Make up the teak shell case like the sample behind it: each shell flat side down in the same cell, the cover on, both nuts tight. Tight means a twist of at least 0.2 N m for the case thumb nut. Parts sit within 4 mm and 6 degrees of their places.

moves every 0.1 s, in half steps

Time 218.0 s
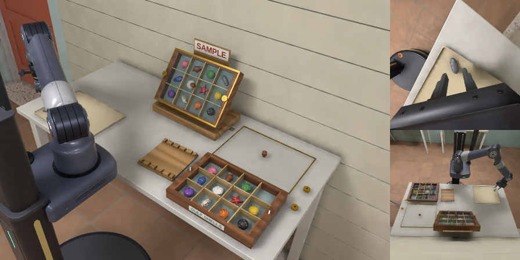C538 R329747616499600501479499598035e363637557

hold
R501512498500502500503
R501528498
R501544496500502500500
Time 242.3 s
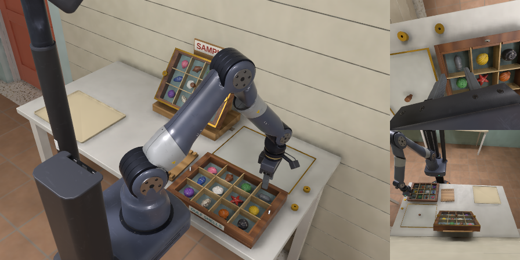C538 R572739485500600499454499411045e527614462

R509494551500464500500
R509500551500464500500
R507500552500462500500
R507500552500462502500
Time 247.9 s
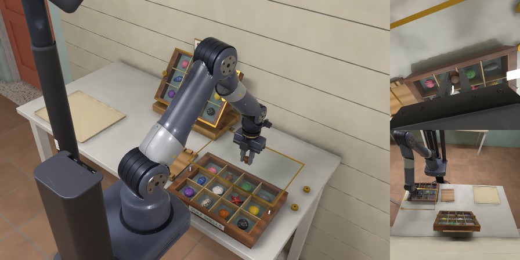C538 R554737506500600500580500440021e515611473

R434496409
R435498411
R444498421
R456502439
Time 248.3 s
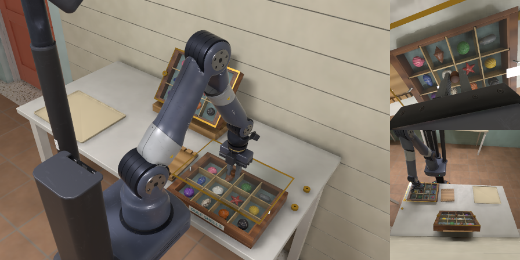C538 R540737488500600499580500440021e510603464

R474510463
R488516484
R497512495
hold
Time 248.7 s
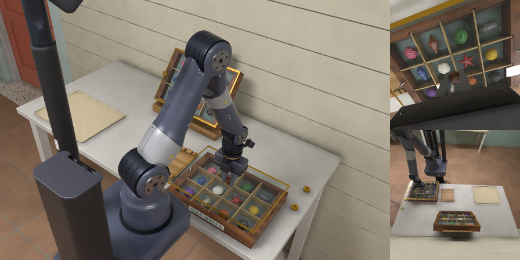C538 R536741483499600499580500440021e511604464

R500496500
hold
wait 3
R502498500
hold
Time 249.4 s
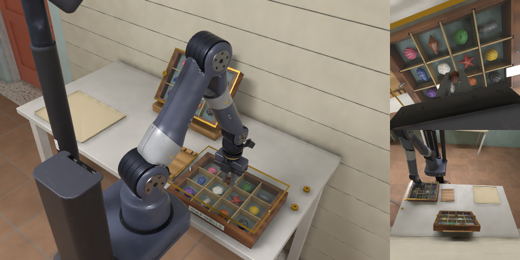C538 R537741483499600499580500440021e511604464

hold
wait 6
R497504497500498502500
R497512495
R499512496
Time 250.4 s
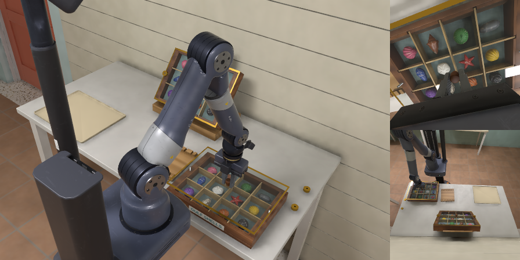C538 R536742483498600499580501441021e513605464

R500508498
R500508498
R500508498
R500504498
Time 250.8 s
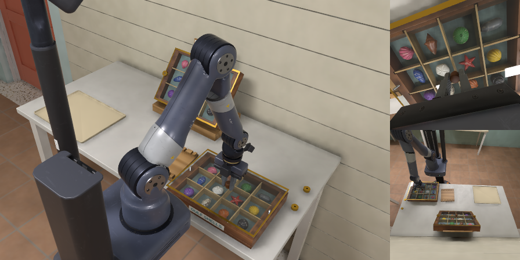C538 R536745482498600499580501441021e515607466

hold
hold
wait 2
R498504500
R498512500
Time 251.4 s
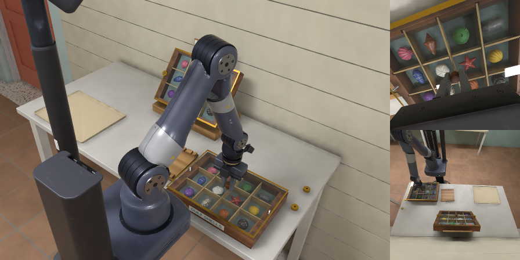C538 R536746483498600499580501441021e515607466

R500512498
R500510498500500500515
R500506498
hold
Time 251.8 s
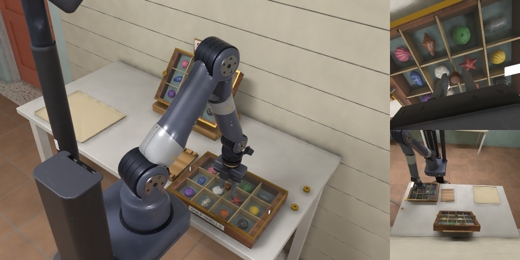C538 R536749483499600499580501441036e517609468

hold
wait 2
R500478500
R504458499502498500506
R521452495502492500500
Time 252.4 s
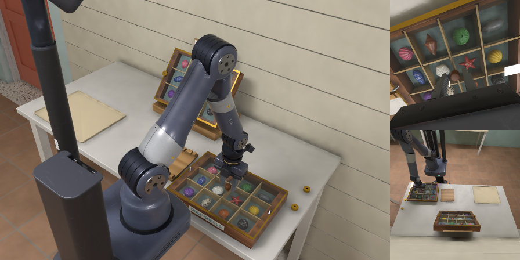C538 R537744483499600500581501441038e514606465

R543458489500482500500
R567474488500472500500
R585490485500464498500
R595500483500462498500
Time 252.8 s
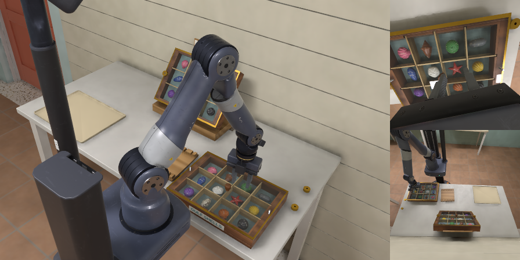C538 R550738480499600500590501457042e516605460

R595500483500460500500
R595500483500460500500
R593498483500460498500
R592498481500460498500
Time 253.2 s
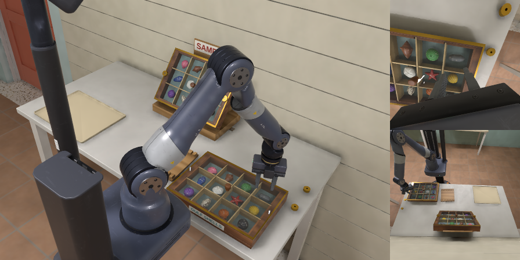C538 R571739477499600500599501486042e526611457

R592500481500462498500
R593500483500462498500
R591504484500462500500
R575522486500468500500
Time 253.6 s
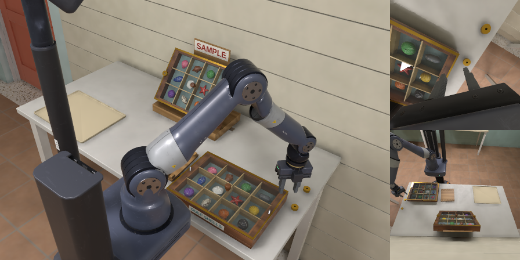C538 R591739473499600500599501515042e536620454

R555540490500476498500
R530542495500486498500
R512536497
R502520500
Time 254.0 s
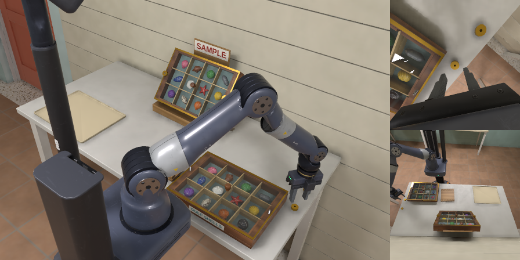C538 R599748472499600499596502527042e543629455

hold
hold
R498498499
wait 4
R496498499
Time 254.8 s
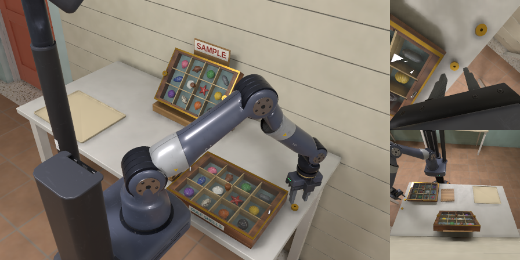C538 R599748472499600499596501527042e543629455

hold
hold
hold
R498512500
R499526502
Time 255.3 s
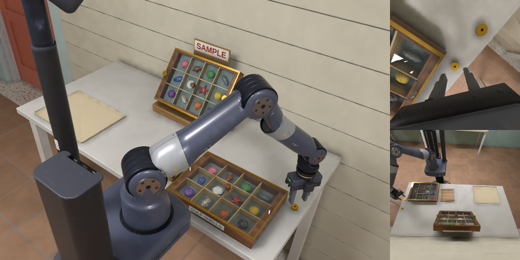C538 R599749472499600499596501527042e543629455

R497542503
R497548503501500498500
R497540503
R499524502
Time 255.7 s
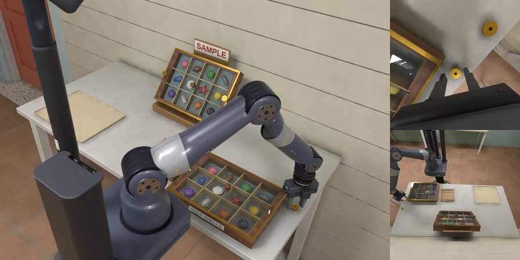C538 R598759473500600500596500527042e546635456

R498510500
hold
hold
R500498500500500500475
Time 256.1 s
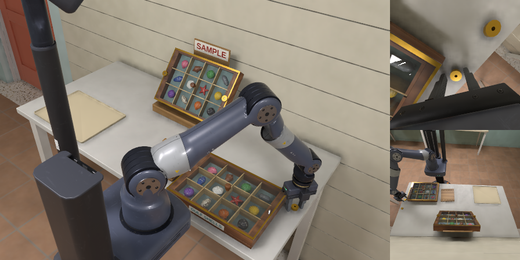C538 R598760473500600500596500527042e547636457

hold
R498500499
hold
hold
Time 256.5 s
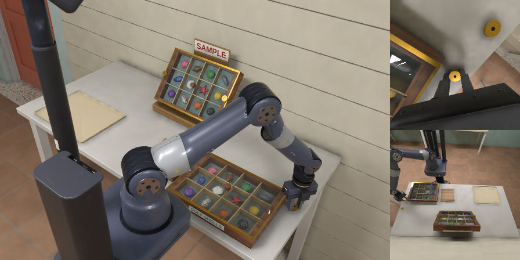C538 R598760473500600500596500527026e547636457

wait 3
R498480499
R498454499
R500422500
R496404499500498500500
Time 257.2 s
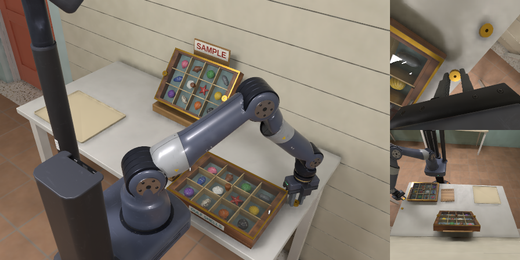C538 R598751473500600500596500527026e543630456

R483414490500490500500
R466440480500482500500
R447468468500472502500
R435488462500464502500
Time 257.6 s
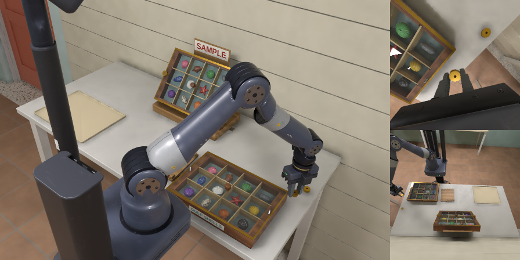C538 R591738469500600500592500539026e535618452

R430498459500462500500
R428500460500462500500
R433500461498464500500
R442504465498466500500
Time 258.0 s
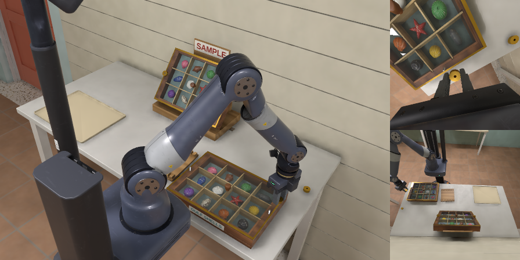C538 R577738460500600500578500563026e529611448

R459516477500478500500
R478526487500488500500
R490520494
hold
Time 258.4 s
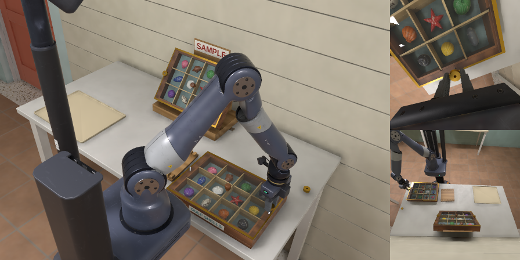C538 R571742457500600500570501572026e529611447

hold
R500500500
hold
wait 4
R498502500
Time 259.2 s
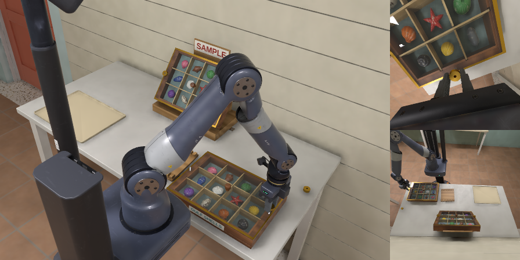C538 R571742457500600500570501572026e529611447

R499506502
R499510502
R498510500
R498510500
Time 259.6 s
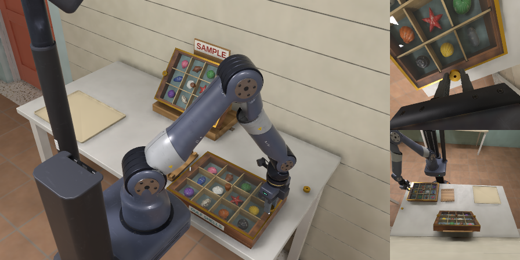C538 R571744458500600500570501572026e530612447

R500510500
R498508500
hold
hold
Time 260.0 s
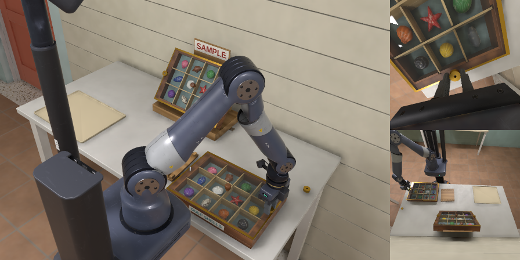C538 R571746458500600500570500572026e531613448

R498504499
R498508499500504500500
R498506500500524500500
R498500500500548500500
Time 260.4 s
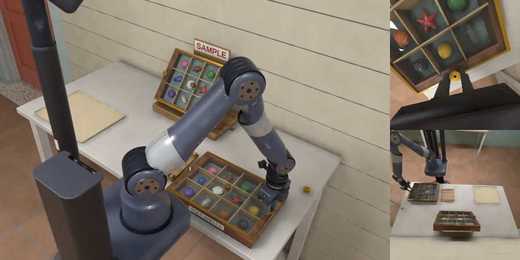C538 R571747458500600499578500563026e532613448

R498500500502576500500
R500500500502598500500
R500500500502610500500
R500500500502610500500
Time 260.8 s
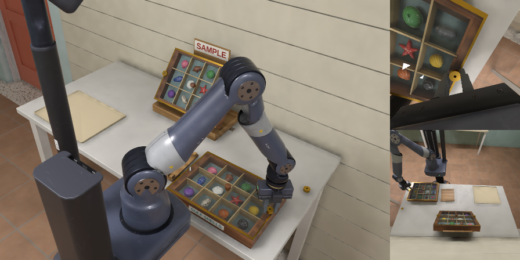C538 R571747458500600500600500495026e532614448

R500500500502612500500
R500500500502612500500
R500500500502612500500
R500500500500612500500
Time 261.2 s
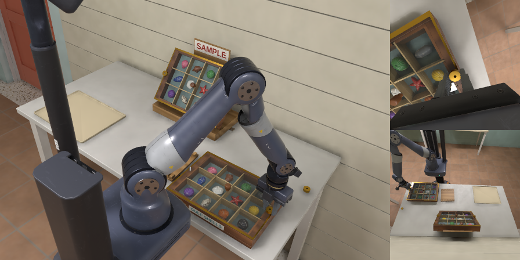C538 R571747457500600500564500423026e532614448

R500500498500612500500
R500500498502610500500
R500500498502610500500
R500500498502612500500
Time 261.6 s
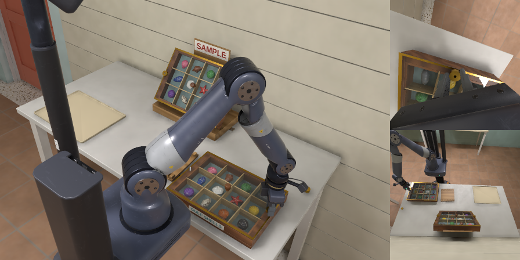C538 R571747457500600499486499401026e532614448

R500500498502610500500
R500500498502610500500
R500500498502612500500
R500500498502612500500
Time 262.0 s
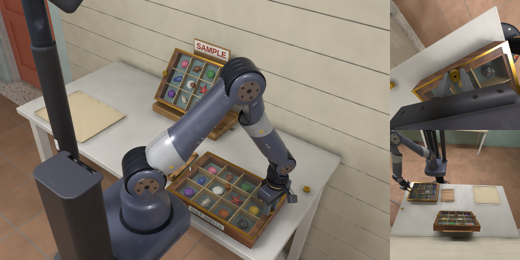C538 R571747457499600500418499443026e532614448

R499500496500612498500
R497500497500610498500
R498500499501610498500
R498500499502612500500
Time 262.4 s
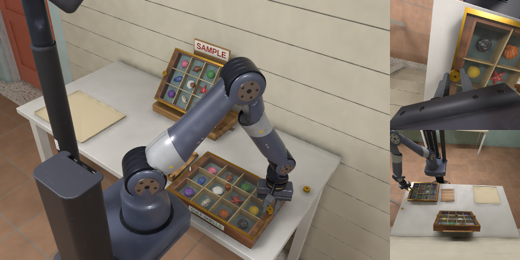C538 R571747457500600500401500512026e532614448

R498500499500612500500
R498498499500608500500
R498498499500588500500
R498498499500564500500
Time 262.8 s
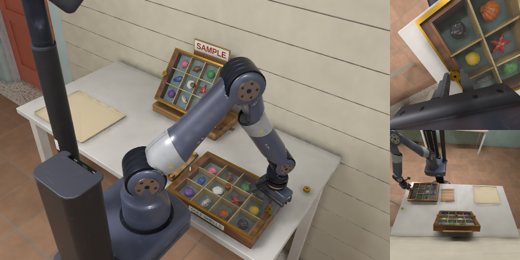C538 R571747457500600500440500580026e532614448

R498498499500534500500
R498498499500512500500
hold
hold
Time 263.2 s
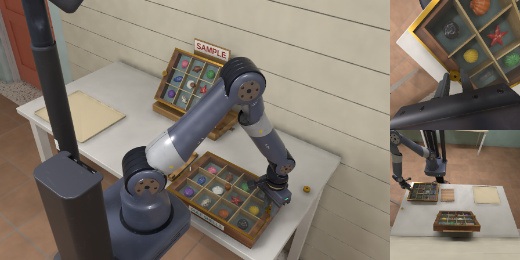C538 R571747457500600500449500586026e532614448

R498500499500476500510
R498500499500450500507
R500498498500422500500
R500498498500402500500
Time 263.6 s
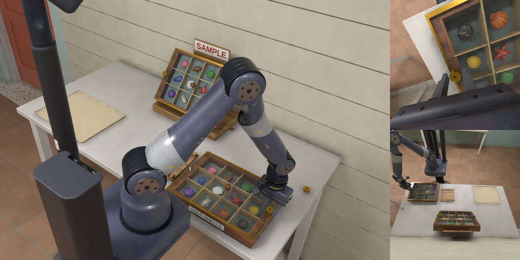C538 R571747457500600500417500556033e532614448

R500498500500392500500
R500500500500392500500
R500500500500392500500
R500500498498390499500
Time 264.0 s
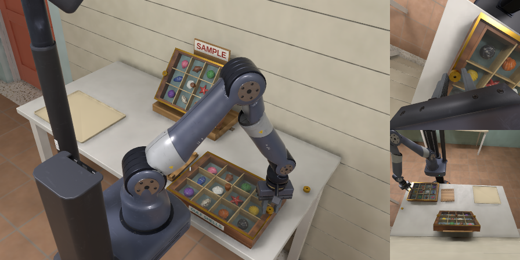C538 R571747457500600500402500479033e532614447

R500498500498390499500
R500498500500392500500
R500498500500392500500
R500500500500390500500
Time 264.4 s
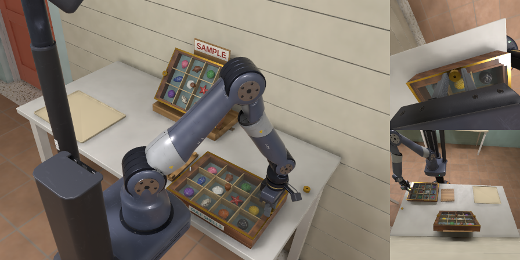C538 R571747457500600500448500415033e532614448

R500500500498392500500
R500500500498390500500
R498498500500392500500
R498498500500392500500
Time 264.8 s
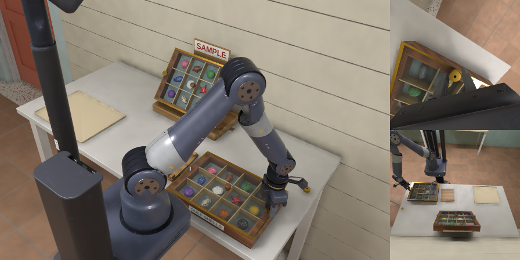C538 R571747457500600500526500404033e532614448

R498498500500390500500
R498500500498392500500
R500500498498390500500
R500500498500390500500
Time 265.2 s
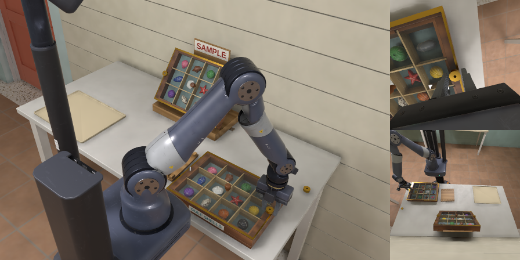C538 R571747457500600500588500453033e532614448

R498498499500392500500
R498498500500392500500
R498500500500392500500
R500500498500392500500
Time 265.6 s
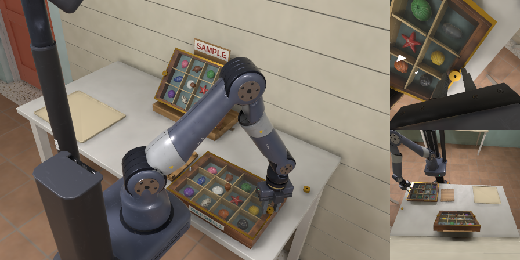C538 R571747457500600500595500532033e532614448

R500500498500390498500
R500498500500390498500
R498498500498392500500
R498498500498394500500
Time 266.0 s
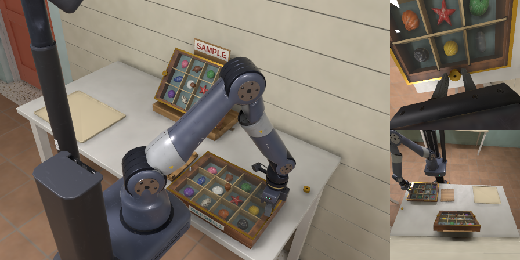C538 R571747457500600499542501591033e532614448

R498500499500414500500
R500500498500442500483
R500500500500490500500
R500498500500534500500
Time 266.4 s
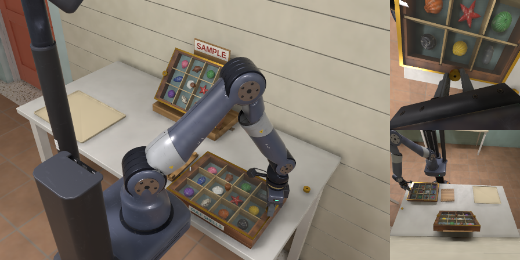C538 R571747457500600500516501599026e532614448

R498498499502574500500
R498498499502598500500
R498500499500608500500
R498500499500610500500
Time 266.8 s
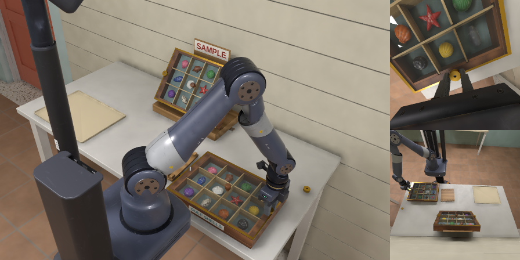C538 R571747457500600500577500564025e532614448

R498500500500610500500
R498500500500608500500
R500500500502608500500
R500500498502610500500
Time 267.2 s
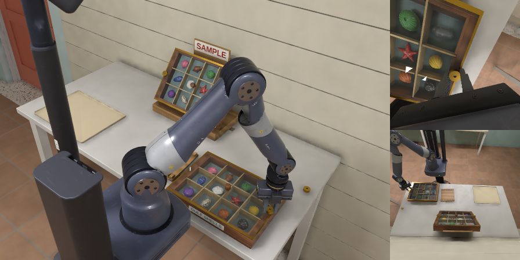C538 R571747457500600500599500488025e532614448

R500500498500610500500
R500500498500608500500
R500500500500608500500
R500500500500610500500
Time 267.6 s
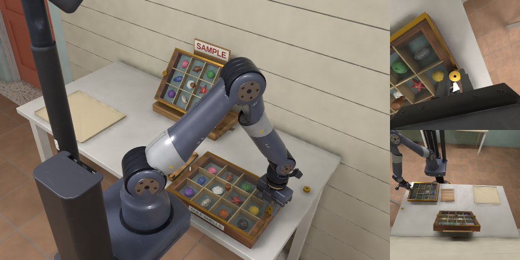C538 R571747457500600499559500420025e532614448

R500500500502610500500
R500500498502610500500
R500498498500608500500
R500498498500608500500
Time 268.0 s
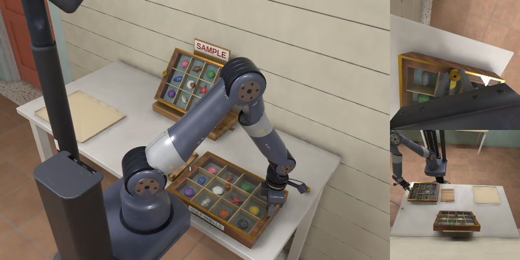C538 R571747457499600499482499402025e532614448

R500498498501608498500
R500498498501610498500
R500500498502608500500
R500500498502608500500
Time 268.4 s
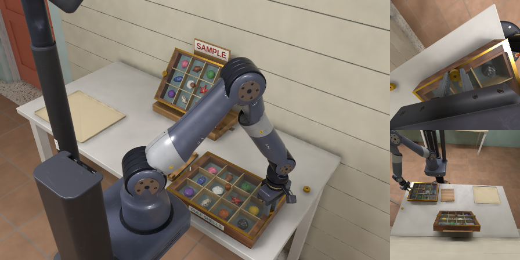C538 R571747457500600500416500445025e532614448

R500498498500610500500
R500498498500610500500
R500498498500610498500
R500498498500610500500
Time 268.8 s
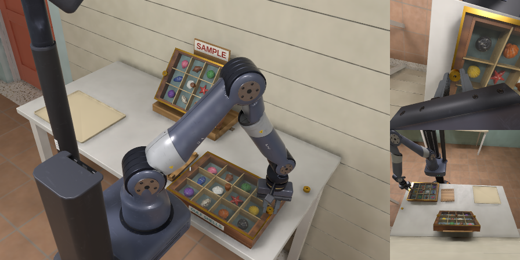C538 R571747457500600500403500524025e532614448

R500500498500610500500
R500500498500604498500
R500498498500586500500
R500498498500562500500
